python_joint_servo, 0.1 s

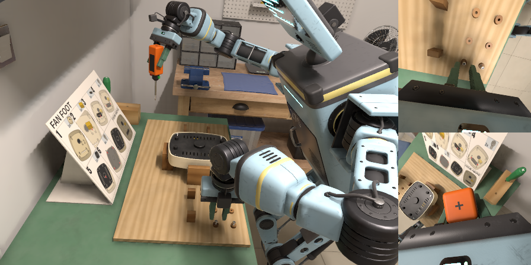R joints 120 48 -62 86 -87 86 -7, 620 -257 1104, 38 39 -84, 72 -70 0, 42. L joints 117 65 -97 123 -92 79 -35, 421 277 859, -1 -9 -100, -100 6 0, 23. Torso joints 381. Base. Camera 572 849 1450, -11 -86 -50, -99 8 9
right.servo_j([2.102, 0.838, -1.091, 1.504, -1.511, 1.502, -0.118])
right.gripper.move(0.042)
left.servo_j([2.045, 1.131, -1.684, 2.146, -1.606, 1.387, -0.618])
left.gripper.move(0.023)
torso.move(0.381)
base.move(0.000, 0.000, 0.000)

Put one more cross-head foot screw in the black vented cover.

right.servo_j([2.103, 0.839, -1.090, 1.505, -1.510, 1.503, -0.117])
right.gripper.move(0.032)
left.servo_j([2.021, 1.114, -1.695, 2.130, -1.627, 1.376, -0.615])
